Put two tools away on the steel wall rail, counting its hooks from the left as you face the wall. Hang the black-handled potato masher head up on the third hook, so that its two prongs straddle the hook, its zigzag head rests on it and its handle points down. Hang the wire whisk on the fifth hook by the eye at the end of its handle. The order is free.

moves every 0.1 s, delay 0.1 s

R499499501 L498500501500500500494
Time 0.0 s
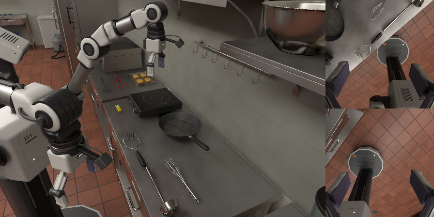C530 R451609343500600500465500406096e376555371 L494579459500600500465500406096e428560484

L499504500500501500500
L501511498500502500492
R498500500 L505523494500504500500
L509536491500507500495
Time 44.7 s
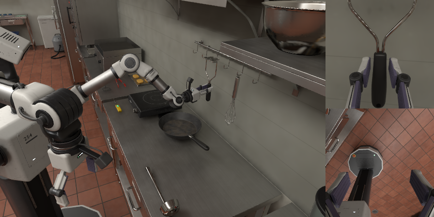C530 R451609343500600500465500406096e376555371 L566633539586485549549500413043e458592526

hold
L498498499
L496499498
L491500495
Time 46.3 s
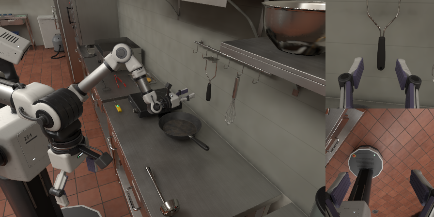C530 R451609343500600500465500406096e376555371 L537635525586486548549500413056e449580524

hold
hold
hold
hold
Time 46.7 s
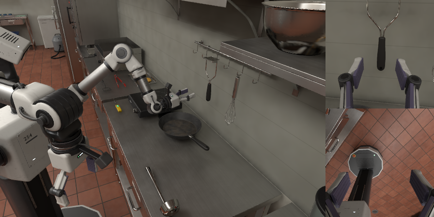C530 R451609343500600500465500406096e376555371 L537635525586485549549500413056e449580524

hold
hold
hold
hold
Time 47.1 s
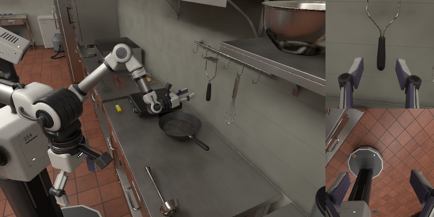C530 R451609343500600500465500406096e376555371 L537635525586485549549500413056e449580524

done
